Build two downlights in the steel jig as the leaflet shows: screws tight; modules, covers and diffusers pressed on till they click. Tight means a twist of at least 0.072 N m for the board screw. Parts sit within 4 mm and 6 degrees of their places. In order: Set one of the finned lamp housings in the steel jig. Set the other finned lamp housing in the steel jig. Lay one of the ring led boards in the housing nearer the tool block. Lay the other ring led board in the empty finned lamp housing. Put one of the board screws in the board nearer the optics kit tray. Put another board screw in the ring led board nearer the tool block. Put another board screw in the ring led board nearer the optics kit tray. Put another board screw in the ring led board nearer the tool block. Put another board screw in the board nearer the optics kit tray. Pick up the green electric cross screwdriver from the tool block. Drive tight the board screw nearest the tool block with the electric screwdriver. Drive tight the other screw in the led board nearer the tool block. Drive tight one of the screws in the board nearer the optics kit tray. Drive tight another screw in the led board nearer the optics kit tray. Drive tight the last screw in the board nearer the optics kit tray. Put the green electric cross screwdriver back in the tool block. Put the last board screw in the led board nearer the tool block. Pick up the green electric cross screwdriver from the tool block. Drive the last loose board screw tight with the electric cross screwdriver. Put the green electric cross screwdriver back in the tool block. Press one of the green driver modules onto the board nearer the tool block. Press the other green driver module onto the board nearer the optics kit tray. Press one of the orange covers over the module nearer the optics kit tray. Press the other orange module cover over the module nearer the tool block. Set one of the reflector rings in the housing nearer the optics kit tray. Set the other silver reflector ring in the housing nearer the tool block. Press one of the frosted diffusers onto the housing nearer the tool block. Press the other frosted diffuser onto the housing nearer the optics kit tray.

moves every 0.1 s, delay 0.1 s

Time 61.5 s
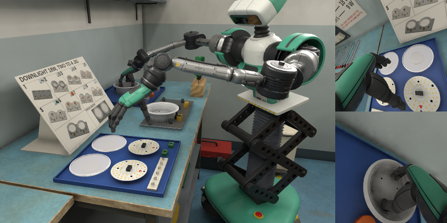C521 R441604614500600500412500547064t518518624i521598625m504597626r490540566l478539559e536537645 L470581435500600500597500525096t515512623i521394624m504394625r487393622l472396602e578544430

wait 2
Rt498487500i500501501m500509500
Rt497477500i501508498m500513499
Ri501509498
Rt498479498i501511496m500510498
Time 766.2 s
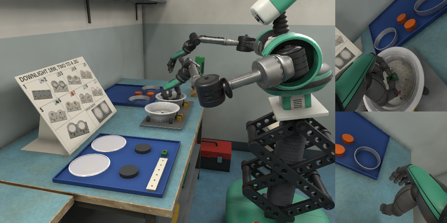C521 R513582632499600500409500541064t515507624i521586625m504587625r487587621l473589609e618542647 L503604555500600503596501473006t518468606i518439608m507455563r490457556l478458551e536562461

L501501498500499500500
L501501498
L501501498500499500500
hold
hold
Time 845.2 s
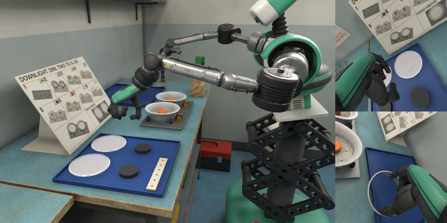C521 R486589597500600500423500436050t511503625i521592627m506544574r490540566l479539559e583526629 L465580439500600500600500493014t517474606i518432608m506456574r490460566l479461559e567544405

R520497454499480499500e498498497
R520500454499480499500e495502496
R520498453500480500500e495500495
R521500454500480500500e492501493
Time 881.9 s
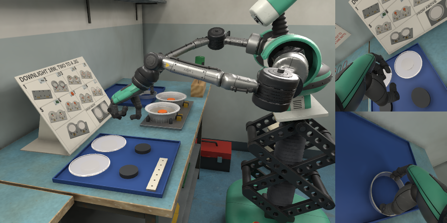C521 R471605593500600500428500569073t516506625i521594626m504594625r490540566l479540560e565531606 L465580439500600500600500493014t517474606i518432608m506456574r490460566l479461559e567544405

Ri500505498m501507500
Rt499490499i501508498m500512499
Rt499492499i501511498m499513499
hold
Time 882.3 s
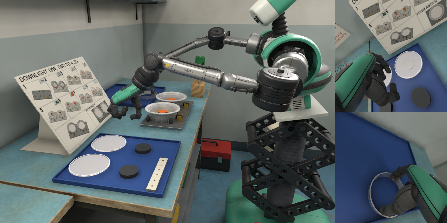C521 R471605593500600500428500569074t514503625i521593625m505593626r490540566l479540560e565531606 L465580439500600500600500493014t517474606i518432608m506456574r490460566l479461559e567544405

R500499500
R500498500
R500496500
R501496500
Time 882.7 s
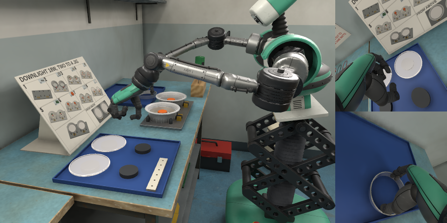C521 R471605593500600500428500569075t514507625i521597625m505597625r490540566l479539560e565531606 L465580439500600500600500493014t517474606i518432608m506456574r490460566l479461559e567544405

hold
hold
hold
hold
R500499500
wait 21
R500498500
R500496500
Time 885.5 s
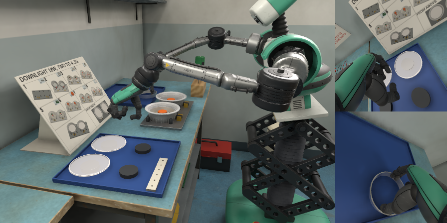C521 R471604593500600500428500569075t514507625i521597625m505597625r490540566l479539560e566530606 L465580439500600500600500493014t517474606i518432608m506456574r490460566l479461559e567544405

R500494500
R501491500
R501487499500501500500
R500483498500503500500
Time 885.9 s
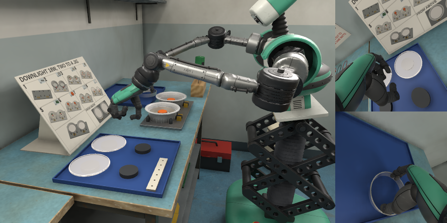C521 R471602593500600500428500569075t514507625i521597625m505597625r490540566l479539560e566529606 L465580439500600500600500493014t517474606i518432608m506456574r490460566l479461559e567544405

R500483494500509500500
R499485491500515501500
R499490489501519501500e491505478
R500492488501520501500
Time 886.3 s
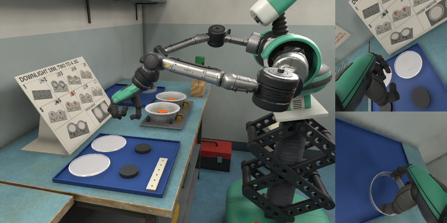C521 R470595591499600500437499578075t514507625i521597625m505597625r490540566l479540560e565527603 L465580439500600500600500493014t517474606i518432608m506456574r490460566l479461559e567544405

R500493488500520500500
R500493488500520500500
R500493488501520501500
R499493488501519501500
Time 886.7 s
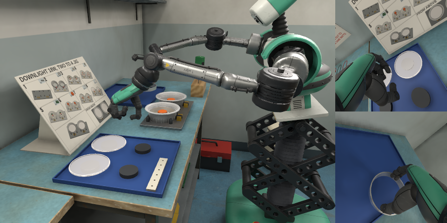C521 R470592587498600501459499591075t514507625i521597625m505597625r490540566l479540560e561531591 L465580439500600500600500493014t517474606i518432608m506456574r490460566l479461559e567544405

R499493489500517501500t501502500i499494501m500493501
R500496491500514500500m500492501
R501498495501508500500t501504500
Ri500498501
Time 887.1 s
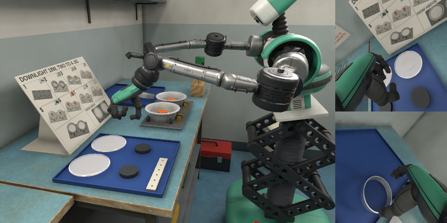C521 R469589582498600502486498599085t514498624i521598625m504599625r490540566l479540560e558537573 L465580439500600500600500493014t517474606i518432608m506456574r490460566l479461559e567544405

hold
R500500501500500500500t500502500i497498500m500489498
R501502499500499500500t500507500i494490500m501452472
R501504495500496500500t500513500i495487500m502448449
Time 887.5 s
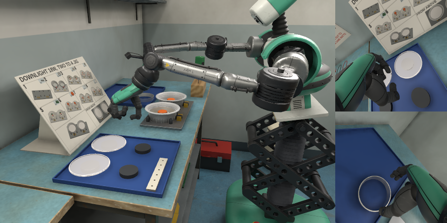C521 R470589581498600503488497599081t515500624i521596626m504597626r490540566l479540560e558538569 L465580439500600500600500493014t517474606i518432608m506456574r490460566l479461559e567544405

R502505495500495500500t500513500i497487500
R502506495499495499500t500512500i499488500
R501505495499495499500t500510500i500488500e501501511
R501505494499494499500t500510500i500488500m500500499e500503512
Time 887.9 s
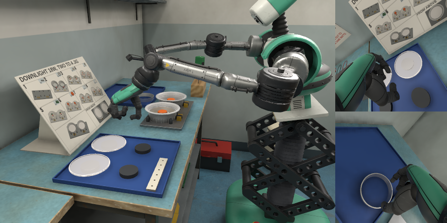C521 R470591579498600503483497599035t515513624i515582625m506544577r490540566l479539560e558536576 L465580439500600500600500493014t517474606i518432608m506456574r490460566l479461559e567544405

R502506494499494500500t500509500i500489500e500502513
R502506494500495500500t500507500i500494500e501502511
R502506494500495500500t500502500i500496500e500502508
R502507494499495499500e500504508
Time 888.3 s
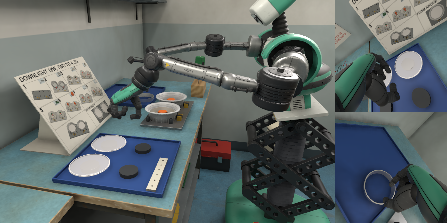C521 R471594577499600501475498597017t515524624i515569626m506543574r490540566l479540560e559537581 L465580439500600500600500493014t517474606i518432608m506456574r490460566l479461559e567544405

R501505494499495500500t501505499i501492498m500500499r500500499l500500499e501503508
R502506495500495500500t500502500i500499500m500501500r500501500l500499500e501505507
R502506495500494500500t501505499i501495499m500500499r500500499l500500499
R502506494499494499500t500499501i499504501m500500501r500500501l500500501
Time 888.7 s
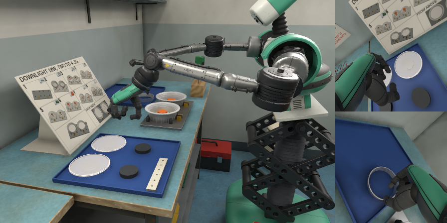C521 R471597574499600501468499595010t515528624i516563625m506543574r490540566l479539559e559539584 L465580439500600500600500493014t517474606i518432608m506456574r490460566l479461559e567544405

R501506494499495499500
R501506494500495500500
R501504496500496500500
hold
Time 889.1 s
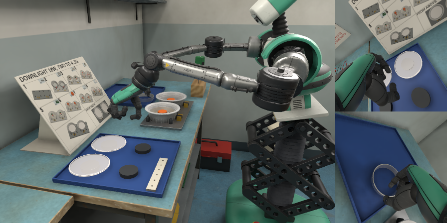C521 R472599572500600500460500592012t515527625i515566626m506543575r490540566l479539560e559539586 L465580439500600500600500493014t517474606i518432608m506456574r490460566l479461559e567544405

hold
R501504499t500505500i500495500
R501509499t501509498i501492498m500500499r500500499l500500499
R501511499t500504500i500497500
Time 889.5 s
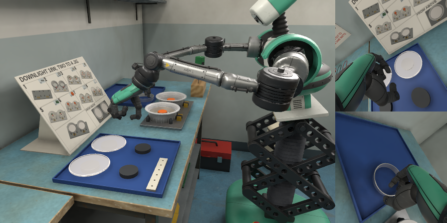C521 R472600571500600500459500591012t515528625i515566626m506543575r490540566l479539560e559540586 L465580439500600500600500493014t517474606i518432608m506456574r490460566l479461559e567544405

R500510500t500507498i501494498
R500509499t501513496i502487496m500500497r500500498l500500498
R500508499t500499500i500501500m500500501r500500501l501500500
R501505499i499505502m500500501r500500501
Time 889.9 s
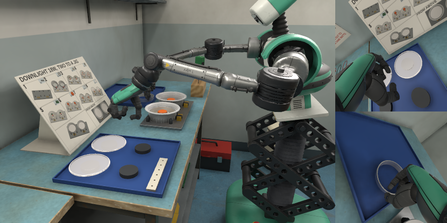C521 R472605571500600500459500591000t516537623i516556624m506543573r490540565l478539559e559542586 L465580439500600500600500493014t517474606i518432608m506456574r490460566l479461559e567544405

R501503500t499492503i498509503l500500501
Rt499496501i499504501
Ri500501500
Rt500505500i501496500
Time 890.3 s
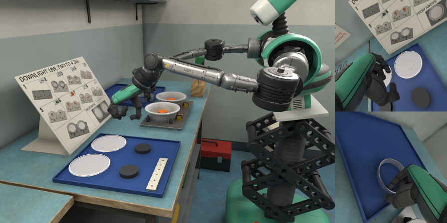C521 R473607571500600500458500591006t515532625i515562626m506544574r490540566l478539559e559543586 L465580439500600500600500493014t517474606i518432608m506456574r490460566l479461559e567544405

R500499500t500506500i501495500
Ri500495500
Rt500506500i500494500
Rt500505500i500495500
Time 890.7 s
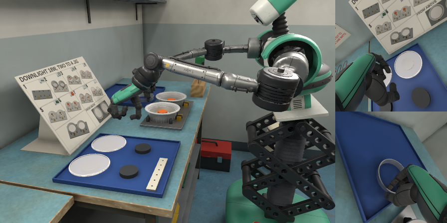C521 R472606571500600500459500591000t515537625i516557626m506544574r490540566l478539559e559543586 L465580439500600500600500493014t517474606i518432608m506456574r490460566l479461559e567544405

Rt500505500i501494500
Rt501508497i502491497m500500499r500500499
Rt502518492i504481491m500500497r500500497l501500498
Rt503528486i505474486
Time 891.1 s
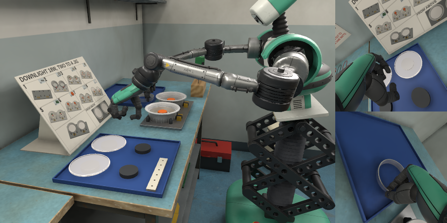C521 R473606571500600500459500591000t515539625i517552626m506544574r490540566l478539559e559543585 L465580439500600500600500493014t517474606i518432608m506456574r490460566l479461559e567544405

Rt504530485m500500497r500500497l501500497
Rt504530486i506474486m500500497r500500497
Rt504529486m500500497r500500497l501500498
R500498500m500500497r500500497l500500498
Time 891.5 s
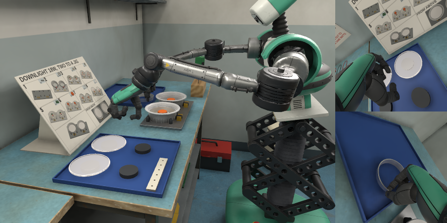C521 R473606571500600500459500591000t515541624i517552625m506544570r490540562l479539556e559543585 L465580439500600500600500493014t517474606i518432608m506456574r490460566l479461559e567544405

R500496500m500500497r500500497l500500498
R500494500
R501492500m500500497r500501497l500501498
R501491500
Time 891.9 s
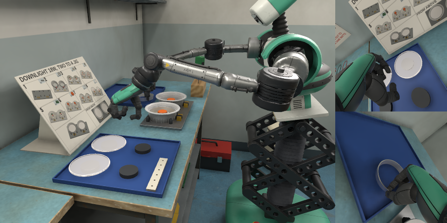C521 R472605571500600500459500591000t515541624i517552625m506544567r491540559l479539554e559542586 L465580439500600500600500493014t517474606i518432608m506456574r490460566l479461559e567544405

R500491500m500500497l500501498
R500491500
R500492500t505528487m500501498r499501499l500501499
R500495500
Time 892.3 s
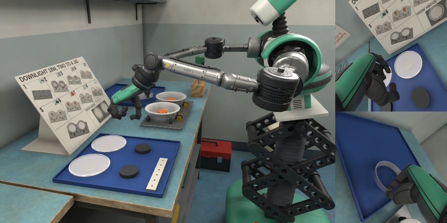C521 R472601571500600500459500591000t514542624i516552625m506544564r491541557l479541552e559541586 L465580439500600500600500493014t517474606i518432608m506456574r490460566l479461559e567544405

hold
Rt505527487r500502499l500501499
hold
R501498500
R501489500
R500479500
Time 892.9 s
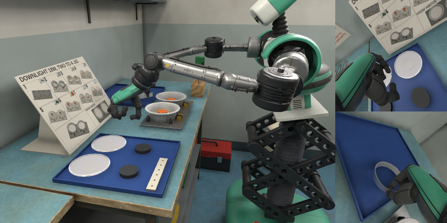C521 R473600570500600500459500591000t514542624i516553625m506545563r490543556l478542551e559540586 L465580439500600500600500493014t517474606i518432608m506456574r490460566l479461559e567544405

R501471500
R503468499e501482503
R508470495e502481506
R514475490500499500500e504483511
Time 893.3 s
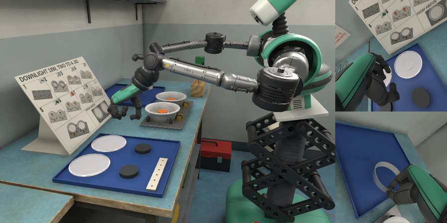C521 R473588570500600500459500591000t514542624i516553625m506545563r490543556l478542551e559535588 L465580439500600500600500493014t517474606i518432608m506456574r490460566l479461559e567544405

R521482486500498500500
R525489484500498499500
R527494482500498499500
R527496482500498499500
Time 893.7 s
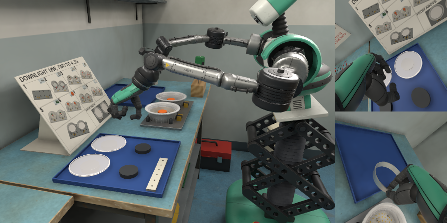C521 R482582564500600500456500590000t514542624i516553625m506545563r490543556l478542551e561529593 L465580439500600500600500493014t517474606i518432608m506456574r490460566l479461559e567544405

R527496482500497499500
R527496481t507527487e504493507
R528497481499498500500
R528497482500498500500
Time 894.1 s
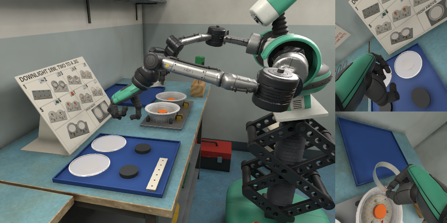C521 R492580558500600500454500589000t514542624i516553625m506545563r490543556l478542551e563527597 L465580439500600500600500493014t517474606i518432608m506456574r490460566l479461559e567544405

R527496482500497499500
R527496481500497499500e502491500
R526496482e503485498
R524497484500498499500e503486498
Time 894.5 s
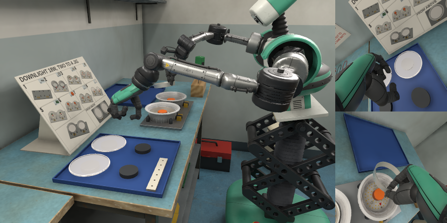C521 R505579549499600500450500587000t515542624i516553625m506545563r490543556l478542551e564525599 L465580439500600500600500493014t517474606i518432608m506456574r490460566l479461559e567544405

R520497486500498499500e502488496
R516498489e502486494
R509498494e502489496
R503500498
